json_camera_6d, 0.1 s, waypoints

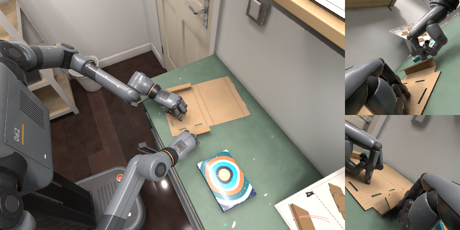R 61 101 812, 31 15 94, 68 -72 -11, 0, tips 23 42 81, 23 45 123, 6 44 75, -13 40 67. L 33 10 876, 52 65 55, -70 -4 71, 0, tips 23 -43 81, 23 -46 123, 6 -44 75, -13 -40 67. Base. Camera 756, -6 -54 -84
{"right": {"position": [0.061, 0.101, 0.812], "rotation": [-0.663, -0.675, 0.325, 0.682, -0.723, -0.109], "gripper": 0.000, "thumb": [0.023, 0.042, 0.081], "index": [0.023, 0.045, 0.123], "middle": [0.006, 0.044, 0.075], "ring": [-0.013, 0.040, 0.067]}, "left": {"position": [0.033, 0.010, 0.876], "rotation": [-0.481, 0.759, -0.439, -0.705, -0.036, 0.708], "gripper": 0.000, "thumb": [0.023, -0.043, 0.081], "index": [0.023, -0.046, 0.123], "middle": [0.006, -0.044, 0.075], "ring": [-0.013, -0.040, 0.067]}, "base": [0.000, 0.000, 0.000]}

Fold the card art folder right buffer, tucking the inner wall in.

{"right": {"position": [0.063, 0.100, 0.815], "rotation": [-0.653, -0.744, 0.145, 0.716, -0.668, -0.203], "gripper": 0.000, "thumb": [0.024, 0.045, 0.081], "index": [0.024, 0.052, 0.125], "middle": [0.006, 0.044, 0.075], "ring": [-0.013, 0.040, 0.067]}, "left": {"position": [0.037, 0.026, 0.894], "rotation": [-0.488, 0.755, -0.439, -0.714, -0.057, 0.697], "gripper": 0.000, "thumb": [0.023, -0.044, 0.081], "index": [0.023, -0.042, 0.121], "middle": [0.006, -0.043, 0.075], "ring": [-0.013, -0.040, 0.068]}, "base": [0.000, 0.000, 0.002]}
